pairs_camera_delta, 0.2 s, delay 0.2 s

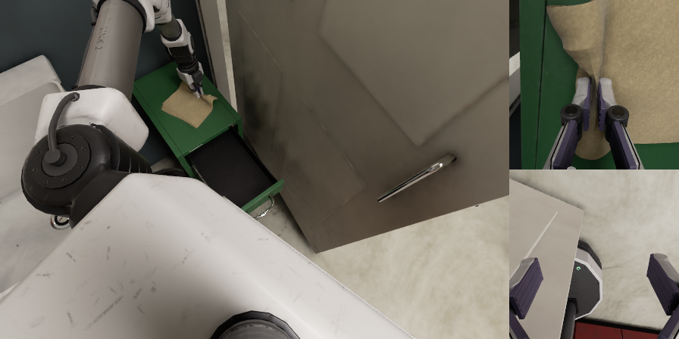R 504 63 684, 0 38 92, 80 55 -23, 96. L -216 -294 959, 4 39 92, -68 69 -26, 5. Camera 1421, 0 -38 -93

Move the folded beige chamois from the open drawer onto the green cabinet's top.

R: position x=+0 y=+0 z=+0 rotation rx=+0.1 ry=+0.0 rz=+0.0 | L: position x=+12 y=-18 z=-17 rotation rx=+0.5 ry=-2.4 rz=-1.2 grip=+30
